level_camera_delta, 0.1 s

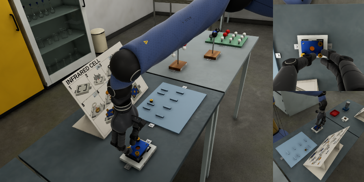R -90 623 554, -1 100 0, -64 -1 -77, 12, tips 0 -18 176, 15 17 178, -15 17 178. Camera 684, -6 57 82, 100 10 0

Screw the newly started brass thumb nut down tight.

R498499501500445500501t500500500i500501500m500500500
